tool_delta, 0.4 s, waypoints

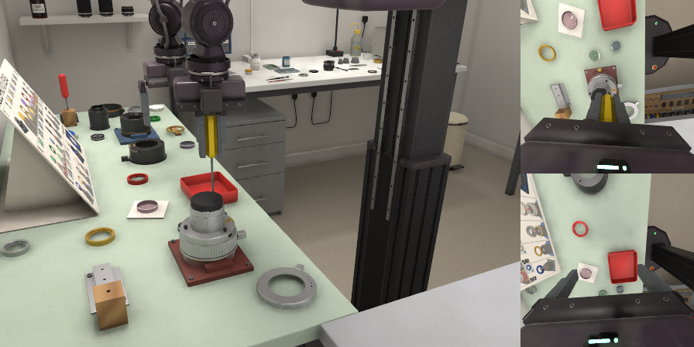R -186 296 985, 0 100 0, 91 0 41, 110. L -80 278 737, 0 100 0, 98 0 18, 20. Base. Camera 471, 0 40 92, 100 -1 0

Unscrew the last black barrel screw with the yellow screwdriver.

R500500500500500500500 L499498500500500544480 B500500500
